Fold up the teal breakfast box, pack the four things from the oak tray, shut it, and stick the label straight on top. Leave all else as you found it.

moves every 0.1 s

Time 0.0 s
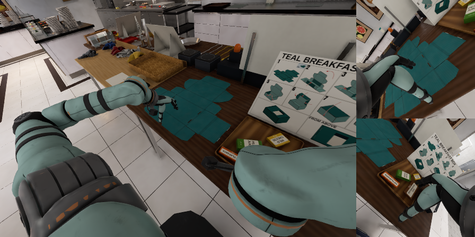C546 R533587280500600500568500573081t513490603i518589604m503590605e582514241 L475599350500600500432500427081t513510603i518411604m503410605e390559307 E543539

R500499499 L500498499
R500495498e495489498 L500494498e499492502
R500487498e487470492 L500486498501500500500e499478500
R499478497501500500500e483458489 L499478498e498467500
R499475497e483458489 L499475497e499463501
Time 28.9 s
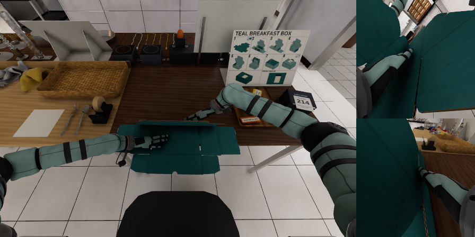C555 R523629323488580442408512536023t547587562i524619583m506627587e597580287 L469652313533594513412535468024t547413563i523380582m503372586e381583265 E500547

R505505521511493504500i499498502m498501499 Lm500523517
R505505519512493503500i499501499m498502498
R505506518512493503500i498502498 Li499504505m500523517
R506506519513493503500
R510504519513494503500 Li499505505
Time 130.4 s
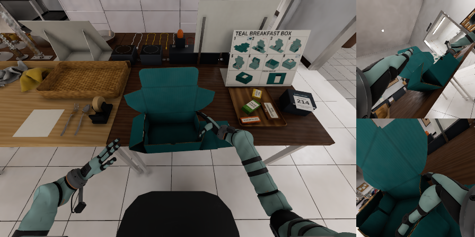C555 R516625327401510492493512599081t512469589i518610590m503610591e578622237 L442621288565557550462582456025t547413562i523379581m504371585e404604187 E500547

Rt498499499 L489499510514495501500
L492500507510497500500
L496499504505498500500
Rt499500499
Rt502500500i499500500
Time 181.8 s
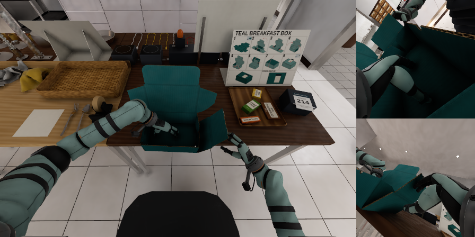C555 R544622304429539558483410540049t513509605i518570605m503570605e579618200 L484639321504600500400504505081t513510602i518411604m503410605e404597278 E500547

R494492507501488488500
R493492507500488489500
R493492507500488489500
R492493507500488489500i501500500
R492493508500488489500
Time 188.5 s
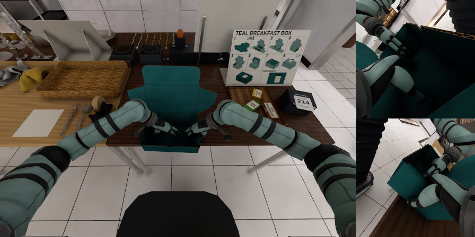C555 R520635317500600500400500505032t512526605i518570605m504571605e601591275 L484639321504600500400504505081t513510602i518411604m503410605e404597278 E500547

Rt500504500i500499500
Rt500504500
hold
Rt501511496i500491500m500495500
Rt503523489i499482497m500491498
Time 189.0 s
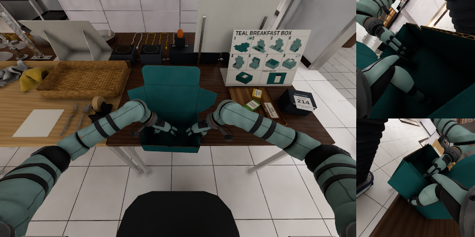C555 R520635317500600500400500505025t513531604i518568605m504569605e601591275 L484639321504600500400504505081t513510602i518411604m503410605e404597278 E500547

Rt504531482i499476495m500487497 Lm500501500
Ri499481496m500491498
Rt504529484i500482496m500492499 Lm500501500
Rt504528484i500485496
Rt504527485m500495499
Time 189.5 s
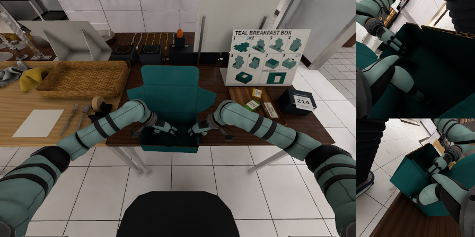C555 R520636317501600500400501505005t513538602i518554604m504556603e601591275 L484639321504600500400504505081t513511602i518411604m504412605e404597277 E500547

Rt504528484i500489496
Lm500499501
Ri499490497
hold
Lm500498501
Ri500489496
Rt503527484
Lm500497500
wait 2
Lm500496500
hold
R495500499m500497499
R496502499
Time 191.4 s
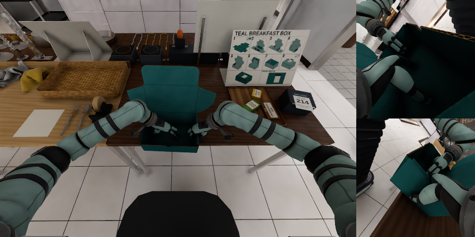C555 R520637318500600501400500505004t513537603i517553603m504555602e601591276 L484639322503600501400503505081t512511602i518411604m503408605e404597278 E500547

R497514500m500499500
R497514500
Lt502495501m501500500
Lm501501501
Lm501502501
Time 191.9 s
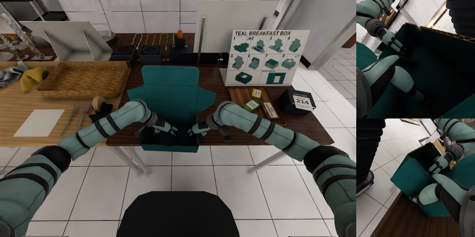C555 R520637318501600501400501505004t513537603i517552603m504554602e601592276 L484639322503600501400503505081t512511602i518411604m503408605e404597279 E500547

Lt503495501
Lm501502501
Lm501503501
hold
Lm501504501
Lt503494501
Lm501505501
Lt504494501
hold
Lm500506501
hold
Lm500507501
hold
Lt504495501
hold
Lm501506501
hold
Lm501507502
hold
hold
Lt504495501
Lm500506501
hold
hold
hold
hold
hold
hold
hold
hold
hold
hold
Lm500505501
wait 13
Lt504494501
hold
hold
hold
hold
Lt504495501
hold
hold
hold
hold
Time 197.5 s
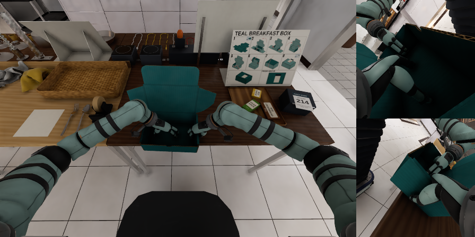C555 R520637318501600501400501505004t513537603i517552603m504554602e601591276 L484639322504600501400504505081t513511602i518411604m504410605e404597279 E500547

L499494500t501487504i500503501m500505500
L498481500t500483503i500509501m500509500
L498465502t498483502i500511501m500511500
L497455501t499490500i500512500m500511500
L494452500t499493499i500511500m500512500
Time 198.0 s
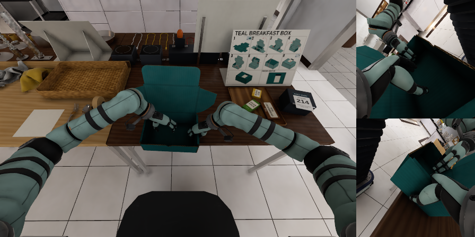C555 R520637318500600501400500505004t513537603i517553603m504554602e601592275 L483623321504600501400504505055t513491605i518424605m504425606e401590282 E500547

L490455501t500494500i500512500m500512500
L475471500499500501500t500493500i500512500m500512500e482482498
L459488499499500502500t500491500i500512500m500512500
L453500499499500502500t500496499i500504499m500502499
L458509499500501503500t501481495i499512497m500507498
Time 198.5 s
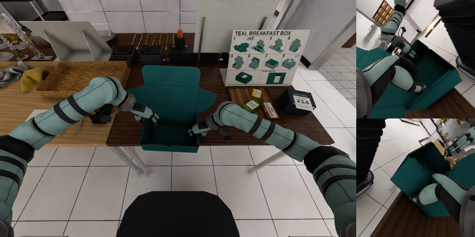C555 R520637318500600501400500505004t513537603i517553603m504554602e601592275 L466613321501600501400501505031t513482604i518439605m504439605e389581279 E500547

L474521499t500498500i500503500m500503500
L490530500499500501500t500496499i500503500m500503500
L497534500t501488496i500509498m500506498
R498512499 L499533500t500499500i500501500m500501500
L499529500t501492498i500505499m500503499
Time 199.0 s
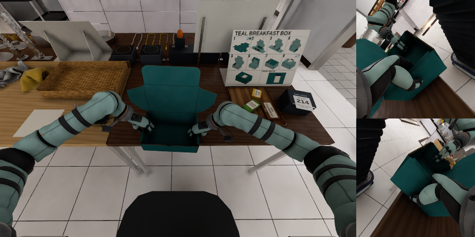C555 R520637318500600501400500505004t513537603i517553603m504554602e601592275 L462630320500600500400500505013t513471602i517448604m504445604e388587273 E500547

L499523499t499510503i500494502m500497502
L500513499
Lt499510502
L499500501t500504501m500499500
Lt500501500
Lt500495500i500503500m500504500
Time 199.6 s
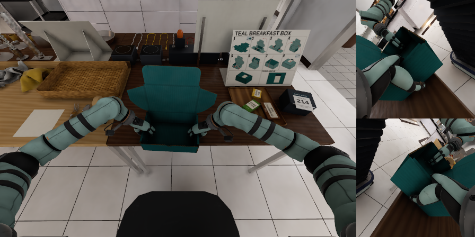C555 R520637318500600501400500505004t513537603i517553603m504554602e601592275 L462634320500600500400500505025t512480605i517443605m504442605e389590271 E500547

L499500501t500493500i500505500m500505500
L498501501m500505500
L498502501t500495500i500505500m500506500
L498502501t500495500i500505500m500505500
L499502501t500495500i500505500m500505500
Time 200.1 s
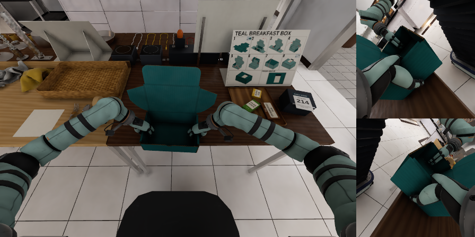C555 R520637318500600501400500505004t513537603i517553603m504555602e601592275 L461635320500600500400500505011t513472605i517449606m504449606e389590271 E500547

L499502501t500495500i500501500m500500499
L498502501t500495500
L498502501t500496499i500504499m500503499
L498503501t501492496i500509497m500506498
L499505501t501489495i500512496m500508498
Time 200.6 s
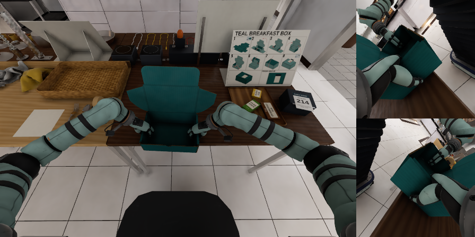C555 R520637318501600501400501505004t513537603i517553603m504554602e601591276 L461636320500600500400500505006t513468605i518450606m503450605e390591271 E500547

L498506501
L498507501t501489496i499510496
L497509501500500500500
L497510500
L497512501t501488496i499509497m500505498e503508495
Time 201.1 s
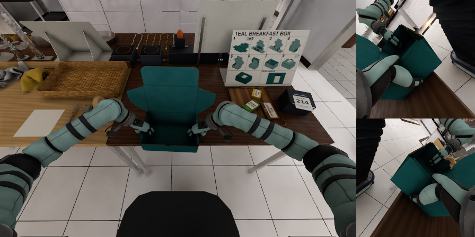C555 R520637318501600501400501505004t513537603i516553603m504555602e600592276 L461637321501600500400501505004t513468604i518452605m503451605e390592271 E500547

L496514501
hold
hold
hold
R499509500 L497509501
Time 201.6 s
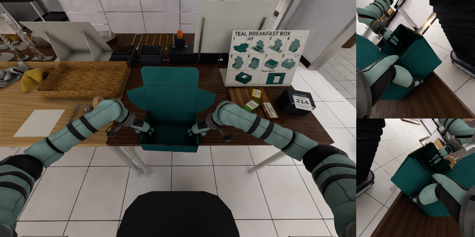C555 R520637318502600500400502505004t512537603i516553603m504555602e600592277 L461638321500600500400500505004t513468604i517452605m503451605e390593271 E500547

R500505500 L497506501
R501502500500500502500 L498503501
R501500501 L499500501
R503499505 L501500505
R505500510500499502500 L503500508500499500500
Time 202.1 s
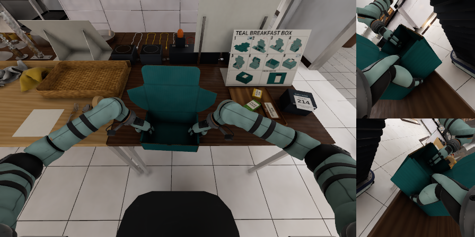C555 R522636318502600500400502505004t513538602i516554604m504556603e602590275 L462637321500600500400500505005t513468604i517451605m503451605e391592270 E500547

R506500512500498502500 L505500509500498500500
R506500512 L505501509
R506500512500498502500 L505501509501498500500
R506500513 L505500509
R506500513501499502500 L505500510500499500500
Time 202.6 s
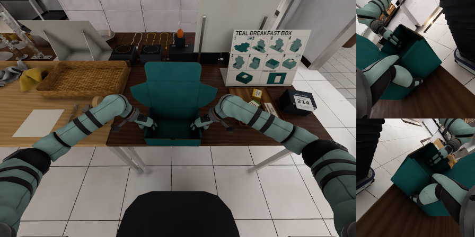C555 R524637325502600500400502502004t513538602i516554604m504556603e600589278 L465637326500600500400500502005t513468604i517451605m503451605e395592274 E500547

R506500513501498502500 L505501510500498500500
R506500512 L505501509
R505500510500499502500 L504500508
R504500506 L502500505500499500500
Rt504526485i500487495m500497499 L501501501
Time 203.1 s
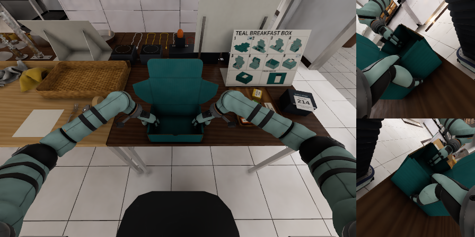C555 R526637330502600500400502500004t513539602i516555604m504556603e598588280 L467637331500600500400500500005t513468604i517451605m503451605e398592277 E500547

R501500500
hold
Rt503520489i501490497 L500500499t501491497i500507498m501504499
R500499500t501507497i500496499m500499500 Lt500497499i500502499m500501499
R499498500t500499500i500501500m500501500 L501499498t500501500i500499500m500499500
R499498499t500499500i499501500m500502500 L501498498t500501500i500499500
R499497498t500499499i500502500m500503500 L501497498t500502500i500498500m500498500
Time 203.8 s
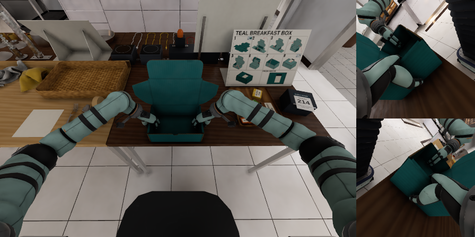C555 R526636330501600500400501500008t513535604i517556604m504557603e598588280 L467637330500600500400500500008t512470604i518450606m503450605e398592276 E500547

R499497498t500499499i500503500m500503500 Lt500502500i500497500m500497500
R499496499t500494500i500506501m500506501 L500496498t500506500i500494500m500494500
R499485499t500479500i500513501m500512501 L500485499t500512500i500489500m500490500
R499472500t500472501i501518502m500517502 L500471500t500515500i500486500m500486500
R499460500t500473501i501520501m500520501 L500458500t500513500i500488500m500488500
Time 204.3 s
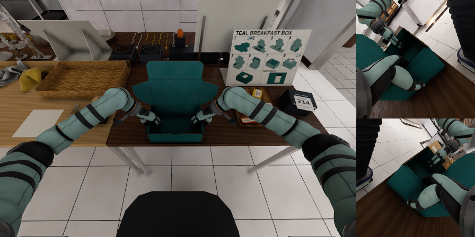C555 R526630330500600500400500500038t513519604i517568605m504569605e600585281 L467630330500600500400500499029t512481605i518440606m503440605e396589278 E500547

R501453498t500478501i501518500m500519501 L499452499500500499500
R509458487500505501500t500484500m500514500 L494457497501499493500
R518469476500511503500i500508499 L488466494501498488500m501499500
R525480466500515504500i500503499 L484476492500498484500
R529488461500517504500t500498500i501500500m500499500e538492456 L482483491500497482500e485512473
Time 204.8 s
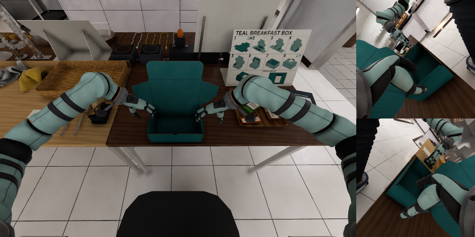C555 R532611321497600502401497515081t513494604i517587605m504589605e613574274 L463610328515599502401515497044t512489605i518432606m503432606e387582274 E500547

R531491460500517504500i500498501m500497500 L481486491501496482500
R530493461500517503500m500496500 L480488491501496482500
R524494468500514502500 L478488491501497481500
R517495476499510502500 L475488492501497481500
R509498487 L473488492502496482500
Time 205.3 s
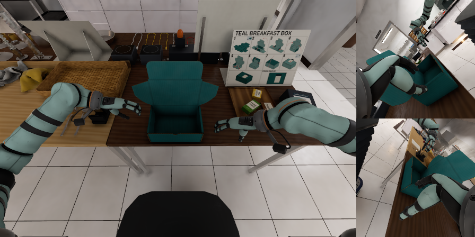C555 R546607304492600504409491541079t513493604i518585605m504585605e629564250 L453602324548588506413548492044t512489605i518432606m504432606e381588258 E500547

L471488492502496482500
R500499499500500500500 L471488492502497482500
L472488492502497482500
L477490493502497485500e507516483
L484493495502498489500e510517490
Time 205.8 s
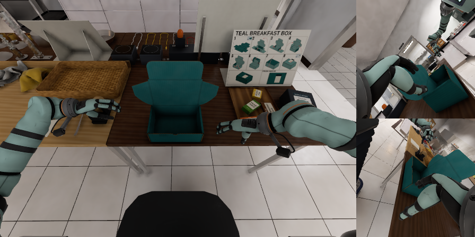C555 R547607303492600504410491542079t513493604i518585605m504585605e630563249 L439595321572568513433573489044t512489605i518432606m504432606e380595245 E500547

L492497497501499494500e508511496
hold
L500499499
hold
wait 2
L500499498
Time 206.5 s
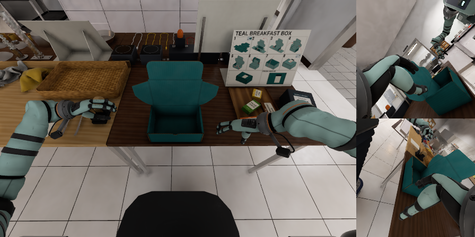C555 R546607303492600504410491542079t513493604i518585605m504585605e629563249 L437594320575564514437577489044t512489605i518432606m504432606e382598244 E500547

R500499498
hold
hold
hold
B502497500
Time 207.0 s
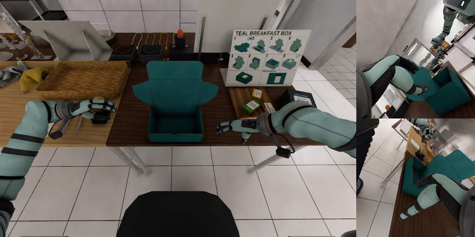C555 R546607303492600504410491542079t513493604i518585605m504585605e630563249 L437594320575564514437577489044t512489605i518432606m504432606e382598243 E500547

B507487500
R502499500 B514473500
B520462500
B523454500
B525451500
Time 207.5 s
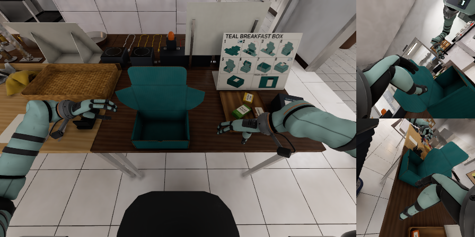C555 R547608303492600504410491542079t513493604i518585605m504585605e627563247 L437595320575564514437577489044t512489605i518432606m504432606e379598242 E500547

B524453501
B521459501
L496499497500500499500 B516469500
B509483500
hold
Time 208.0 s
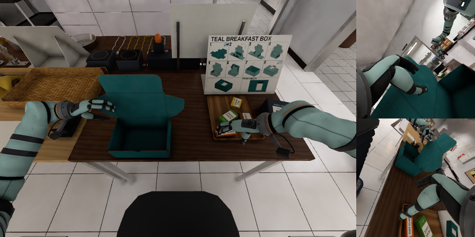C555 R545608302492600504410491542079t513493604i518585605m504585605e627563247 L436594319575564513437577489044t512489605i518432606m504432606e380598242 E500547

hold
hold
hold
hold
hold
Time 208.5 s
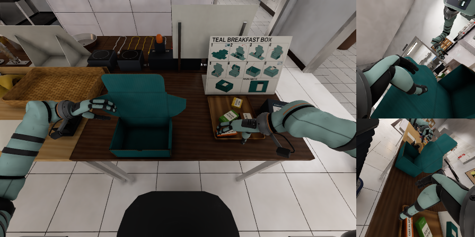C555 R546607303492600504410491542079t513493604i518585605m504585605e629563249 L437595320576564513437577489044t512489605i518432606m504432606e382598243 E500547

hold
hold
hold
hold
R510501509500497499500 L494497499497497497500t500498500i500501500m500501500e503505497
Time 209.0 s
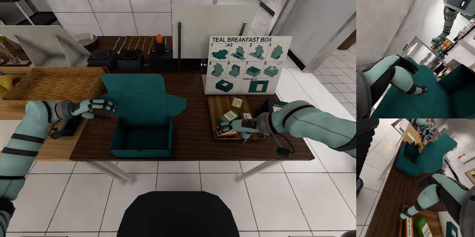C555 R547607303492600504409492541079t513493604i518585605m504585605e630563249 L437594320576564514438577488044t512489605i518432606m504432606e382598244 E500547

R521503521500493499500 L487495499494495494500t501493499i500505499m500503499e507510494
R530504530500490498500 L482494499491493491500t500497500i500502500m500503500e510513491
R535504535499488497500 L479494498489491490500t500495500i500503500m500502500e508511489
R537505537499487497500 L477494498488491489500t501489498i500507499m500504499e508510488
R537505538500487497500 L476493498488491489500t500501500i500501500m500501500e511512491
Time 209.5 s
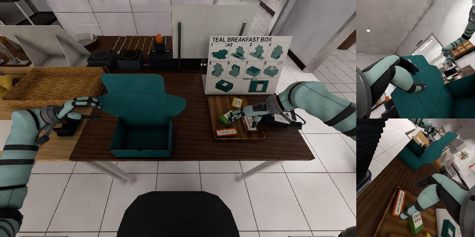C555 R565611321495600501402495521079t513493604i518585605m504585605e627565254 L426591320584552514455582465030t513480604i518439605m504436605e386604238 E500547

R538506538500487497500 L477493498488490489500e511511490
R537507537500487497500 L477493498489490489500e506507489
R536514532500489496500 L477493498489491489500e506506490
R532521526500491496500 L477493497488491489500i500499500e505506491
R523525514 L477493497488490488500e504505490
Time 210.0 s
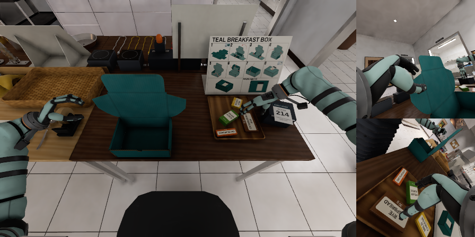C555 R584619338498600499400498501079t513493604i518585605m504585605e618570269 L413588319590538520481578440037t513485604i518436605m504436605e390608232 E500547

R514524503501499498500 L477493497489490489500e506506491
R507514499 L478493497489491489500e504503491
L478493497489491489500
R500499499500500499500 L477493497489490489500
L478493498489490489500
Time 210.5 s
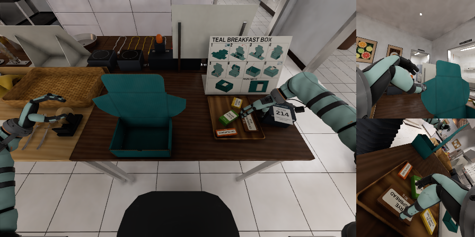C555 R586624339500600500400500500079t513493604i518585605m504585605e617573270 L400584318592524531509564423037t513486604i518436605m504436605e390608225 E500547

R500499499 L482494498491493491500
L487495498493495494500
L493497499496497497500
hold
hold
hold
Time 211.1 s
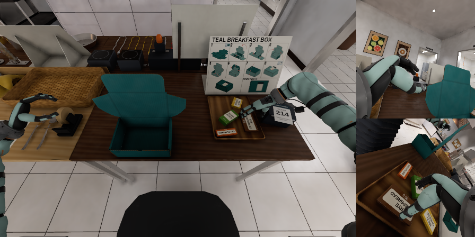C555 R586624339500600500400500500079t513493604i518585605m504585605e617573270 L395583318592520534519556419037t513486604i518436605m504436605e388606221 E500547

R501507499
R501515499
R501519498
R502520498500499500500
R502518499
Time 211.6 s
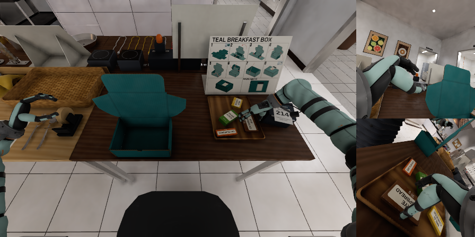C555 R587633339500600500400500500079t513493604i518585605m504585605e614577270 L395583318592520534519556419037t513486604i518436605m504436605e388606221 E500547

R501515499
R501508499
R500502499
hold
hold
Rt500502500i500499500m500497500
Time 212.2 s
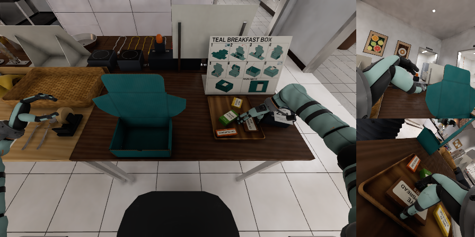C555 R587638339500600500400500499079t513494604i518585605m504585605e613580271 L395583318592520534519556419037t513486604i518436605m504436605e388606221 E500547

Rt500505500i500497500m500495500
Ri500496500
Rt500504500i500496500m500495500
Rt500504500i500496500m500495500
Rt500504500i500496500m500495500
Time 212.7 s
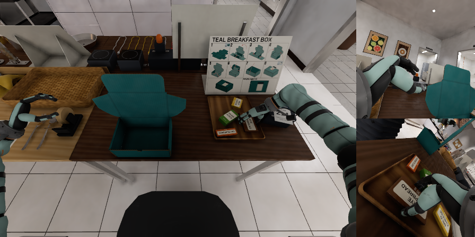C555 R587637339500600500400500499066t513500605i517579606m504577605e613580271 L395583318592520534519556419037t513486604i518436605m504436605e388606221 E500547

Rt500504500i500497500m500495500
Rt500502500i500497500m500495500
Rt500499500i500497500m499500500
Ri500497500m500501500
Ri500497500
